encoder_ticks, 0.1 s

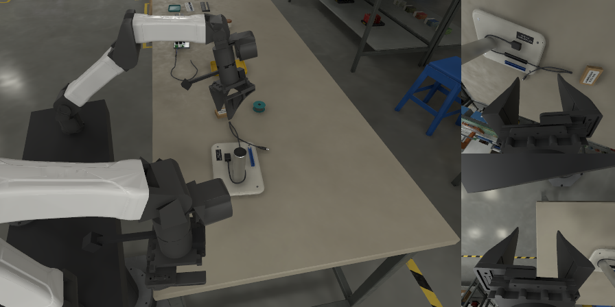R joints 3 -7 122 66 92 17, 250 -283 128, -2 -3 -100, 25 97 -3, 75. L joints 13 54 39 76 79 23, 528 144 127, 16 -23 -96, -14 96 -26, 75. Camera 296 -540 694, 24 65 -72, 94 -33 2
2080,1974,3433,2798,3091,2246,75,2192,2658,2486,2908,2946,2312,75

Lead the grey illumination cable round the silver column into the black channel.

done
